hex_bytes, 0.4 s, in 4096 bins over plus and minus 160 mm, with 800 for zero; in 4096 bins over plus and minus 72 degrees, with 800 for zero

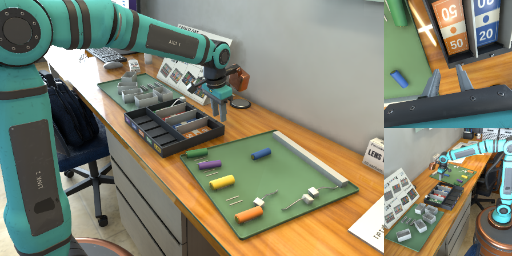R 95 473 905, 14 99 10, -51 -2 86, 35. Camera 561, 0 50 87, 100 0 0

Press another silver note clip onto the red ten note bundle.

7CA23D80280A854840AE0
